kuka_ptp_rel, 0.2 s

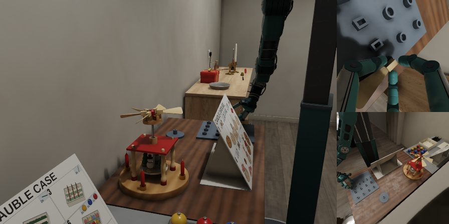R joints 73 28 37 17 -99 -41, 309 -310 49, 63 15 -76, 57 -75 32, 25, tips 0 -21 153, 18 10 152, -18 10 153. Torso joints 797. Base. Camera -150 1357 612, 45 -84 -29, -88 -47 -1

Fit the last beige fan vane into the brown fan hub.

PTP_REL {A1 0.01, A2 0.18, A3 -0.38, A4 -0.01, A5 0.17, A6 -0.06}
GRIP(25.1)
